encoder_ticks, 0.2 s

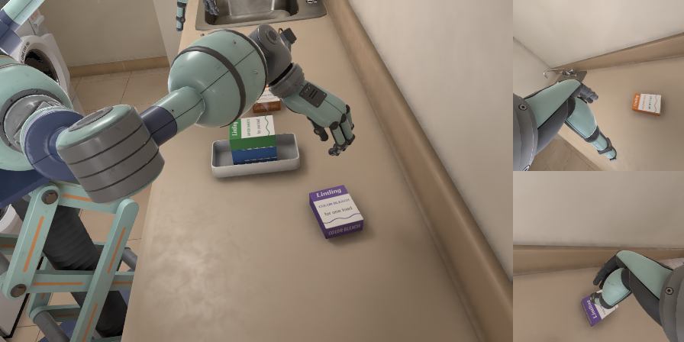R joints 25 115 -21 117 72 -81 109, 407 -585 156, 23 1 -97, 11 -99 1, 17, tips 15 31 124, 21 63 125, 4 62 125, -12 61 121. L joints 115 3 -82 85 77 -96 80, 524 -101 246, 0 0 -100, -100 0 0, 96, tips 15 12 123, 21 -106 124, 4 -106 125, -13 -107 122. Torso joints 346. Camera -122 -941 650, 51 55 -66, 67 -74 -10
2338,3355,1805,3380,2872,1124,3293,17,15,31,124,21,63,125,4,62,125,-12,61,121,3358,2085,1114,3016,2921,956,2961,96,15,12,123,21,-106,124,4,-106,125,-13,-107,122,346

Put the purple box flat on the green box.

2399,3378,1709,3384,2877,1213,3184,37,15,20,124,21,74,125,4,74,125,-12,72,121,3358,2085,1114,3016,2921,956,2961,96,15,12,123,21,-106,124,4,-106,125,-13,-107,122,346
